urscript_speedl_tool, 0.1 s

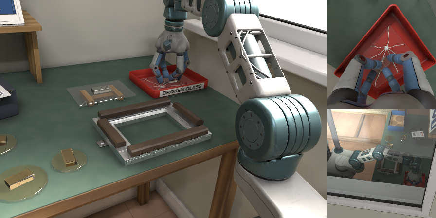R 50 376 932, 0 100 0, -54 0 84, 10, tips 0 -11 150, 34 0 158, 0 18 154, -34 0 158. Camera 1203, 4 47 88, 100 -8 0

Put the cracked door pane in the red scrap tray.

speedl(in_tool([0.000, 0.001, -0.004, 0.00, 0.00, 0.00]), a=5)
rq_move(255)
set_thumb([0.000, -0.025, 0.011])
set_index([0.330, 0.000, 0.150])
set_middle([0.000, 0.209, 0.122])
set_ring([-0.321, 0.000, 0.161])
